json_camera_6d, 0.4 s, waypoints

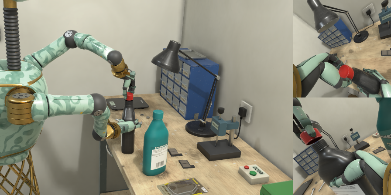R -75 100 1479, 2 -17 99, 100 6 -1, 53, tips 13 5 106, 18 72 107, 3 70 106. L -76 -9 1442, -5 94 34, -40 29 -87, 32, tips 13 -16 104, 18 -61 105, 3 -59 105. Camera 726, 6 -94 -34
{"right": {"position": [-0.075, 0.100, 1.479], "rotation": [0.062, -0.984, -0.167, 0.998, 0.064, -0.007], "gripper": 0.053, "thumb": [0.013, 0.005, 0.106], "index": [0.018, 0.072, 0.107], "middle": [0.003, 0.070, 0.106]}, "left": {"position": [-0.076, -0.009, 1.442], "rotation": [0.913, 0.182, -0.364, -0.404, 0.295, -0.866], "gripper": 0.032, "thumb": [0.013, -0.016, 0.104], "index": [0.018, -0.061, 0.105], "middle": [0.003, -0.059, 0.105]}}

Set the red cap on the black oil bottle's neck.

{"right": {"position": [-0.076, 0.100, 1.480], "rotation": [0.066, -0.985, -0.159, 0.998, 0.068, -0.003], "gripper": 0.038, "thumb": [0.014, 0.021, 0.106], "index": [0.018, 0.065, 0.108], "middle": [0.003, 0.060, 0.104]}, "left": {"position": [-0.076, -0.004, 1.444], "rotation": [0.968, 0.135, -0.213, -0.245, 0.318, -0.916], "gripper": 0.017, "thumb": [0.014, -0.038, 0.098], "index": [0.017, -0.046, 0.101], "middle": [0.003, -0.052, 0.103]}}
